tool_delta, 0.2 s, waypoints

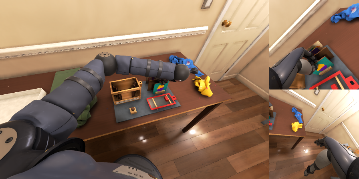R 574 178 63, 0 100 0, 35 0 94, 96, tips 15 -12 123, 21 106 124, 4 106 125, -13 107 122, -28 104 102. L 174 453 445, -3 100 9, 24 10 -96, 0, tips 15 -39 124, 24 -54 125, 6 -54 125, -9 -40 60, -21 -40 54. Base. Head 21 49. Camera 559, 0 76 65, 100 0 0

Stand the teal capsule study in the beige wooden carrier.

R500500500 L500499486t501489496i499504498m500506497r500500497l500500499 B500500500
